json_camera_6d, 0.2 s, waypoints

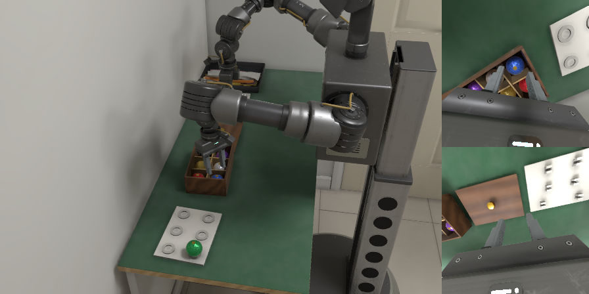R 29 -210 1859, 3 79 61, 20 -60 77, 45. L -17 69 1592, 12 85 51, -80 39 -46, 47. Base. Camera 1120, -4 -79 -61
{"right": {"position": [0.029, -0.210, 1.859], "rotation": [-0.978, -0.100, 0.180, 0.204, -0.602, 0.772], "gripper": 0.045}, "left": {"position": [-0.017, 0.069, 1.592], "rotation": [0.587, 0.359, -0.726, -0.801, 0.387, -0.457], "gripper": 0.047}, "base": [0.000, 0.000, 0.000]}

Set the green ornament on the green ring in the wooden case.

{"right": {"position": [0.029, -0.209, 1.858], "rotation": [-0.978, -0.100, 0.180, 0.204, -0.603, 0.772], "gripper": 0.045}, "left": {"position": [-0.028, 0.084, 1.541], "rotation": [0.585, 0.354, -0.729, -0.802, 0.387, -0.455], "gripper": 0.058}, "base": [0.000, 0.000, 0.000]}
